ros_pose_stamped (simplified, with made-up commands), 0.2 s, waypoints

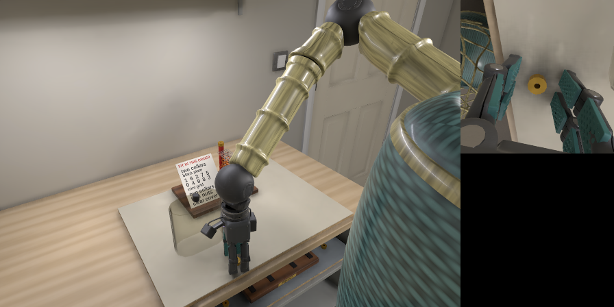R 414 204 34, 0 -1 -100, 99 -14 0, 48. Base. Camera -105 398 648, 82 -29 -49, -34 -94 -2
pose: {position: {x: 0.4138, y: 0.2041, z: 0.0342}, orientation: {x: 0.756, y: 0.655, z: -0.002, w: 0.002}}
gripper: {position: 0.0484}
base: {forward: 0.0000, left: 0.0000, turn_left: 0.000}

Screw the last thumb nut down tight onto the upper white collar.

pose: {position: {x: 0.4138, y: 0.2039, z: 0.0344}, orientation: {x: 0.755, y: 0.655, z: -0.002, w: 0.002}}
base: {forward: 0.0002, left: 0.0000, turn_left: 0.000}
